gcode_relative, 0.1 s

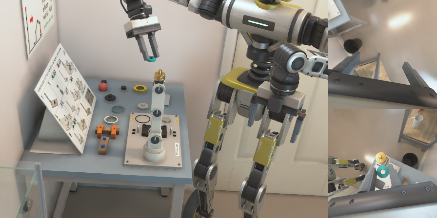R 436 -229 399, 17 53 -83, 95 -30 0, 31. L 528 235 353, 0 0 -100, 0 100 0, 110. Base. Camera 1469 452 936, -74 -44 -51, -55 83 8

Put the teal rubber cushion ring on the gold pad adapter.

T1 G91 G1 X3.5 Y11.8 Z-1.4 A-0.1 B-0.2 C0.0 S18.3
